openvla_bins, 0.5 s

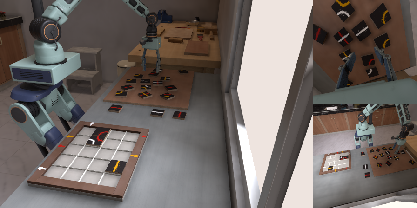R -31 -209 1504, -2 89 45, -94 -18 30, 70. Base. Camera 573, 2 -89 -45

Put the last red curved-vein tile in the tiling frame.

140 125 171 128 130 130 130 128 128 128
